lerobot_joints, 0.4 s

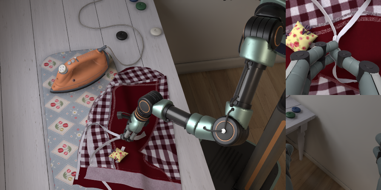R joints -47 21 137 -37 -42 127, 378 -349 258, 85 -31 -43, -16 -92 35, 126, tips 0 -75 146, 12 74 147, -12 74 147. L joints -21 44 99 -153 61 -50, 379 496 73, 28 20 -94, 48 -88 -4, 0, tips 0 3 145, 12 -1 146, -12 -3 147. Torso joints 853. Camera -117 1361 1650, 28 -54 -79, -84 -54 8
{"right_j1.pos": -46.6, "right_j2.pos": 21.1, "right_j3.pos": 137.3, "right_j4.pos": -37.4, "right_j5.pos": -41.7, "right_j6.pos": 127.4, "right_grip.pos": 100, "right_thumb_x.pos": 0.0, "right_thumb_y.pos": -74.9, "right_thumb_z.pos": 145.6, "right_index_x.pos": 11.5, "right_index_y.pos": 73.6, "right_index_z.pos": 146.7, "right_middle_x.pos": -11.5, "right_middle_y.pos": 73.6, "right_middle_z.pos": 146.7, "left_j1.pos": -21.3, "left_j2.pos": 44.2, "left_j3.pos": 98.6, "left_j4.pos": -152.9, "left_j5.pos": 60.7, "left_j6.pos": -49.8, "left_grip.pos": 0, "left_thumb_x.pos": 0.0, "left_thumb_y.pos": 3.4, "left_thumb_z.pos": 144.9, "left_index_x.pos": 11.5, "left_index_y.pos": -0.7, "left_index_z.pos": 145.7, "left_middle_x.pos": -11.5, "left_middle_y.pos": -2.8, "left_middle_z.pos": 146.8, "t1.pos": 852.9}

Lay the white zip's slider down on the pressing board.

{"right_j1.pos": -46.6, "right_j2.pos": 21.2, "right_j3.pos": 137.2, "right_j4.pos": -37.4, "right_j5.pos": -41.7, "right_j6.pos": 127.4, "right_grip.pos": 100, "right_thumb_x.pos": 0.0, "right_thumb_y.pos": -74.9, "right_thumb_z.pos": 145.6, "right_index_x.pos": 11.5, "right_index_y.pos": 73.6, "right_index_z.pos": 146.8, "right_middle_x.pos": -11.5, "right_middle_y.pos": 73.6, "right_middle_z.pos": 146.8, "left_j1.pos": -19.6, "left_j2.pos": 42.4, "left_j3.pos": 98.2, "left_j4.pos": -154.2, "left_j5.pos": 62.2, "left_j6.pos": -48.7, "left_grip.pos": 0, "left_thumb_x.pos": 0.0, "left_thumb_y.pos": -25.6, "left_thumb_z.pos": 124.3, "left_index_x.pos": 11.5, "left_index_y.pos": 21.5, "left_index_z.pos": 132.1, "left_middle_x.pos": -11.5, "left_middle_y.pos": 21.6, "left_middle_z.pos": 131.8, "t1.pos": 852.9}
